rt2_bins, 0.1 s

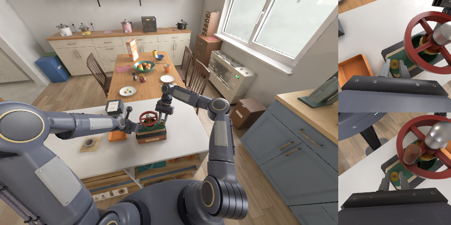R 510 -71 125, -47 31 -83, 55 83 -1, 26. L 511 87 125, 46 -30 -83, -55 -83 0, 24. Base. Camera 51 -18 720, 66 -15 -73, -22 -98 0

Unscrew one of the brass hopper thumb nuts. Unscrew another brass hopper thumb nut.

0 128 128 128 130 127 105 160 128 129 128 128 128 105 174 128 128 128
